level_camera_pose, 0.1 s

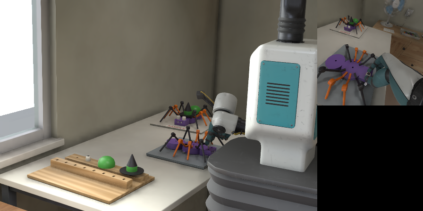R 207 593 1846, -36 91 21, 51 0 86, 4, tips 16 34 124, 16 60 125, 6 45 63, -10 43 56, -22 42 51. Base. Camera 663, 1 24 97, 100 -3 0
R552648712464591521551500586004t500500500i500500500m500500500r500500500l500500500 B500500500

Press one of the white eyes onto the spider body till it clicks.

R552650712464591521551500586000t501511497i502488496
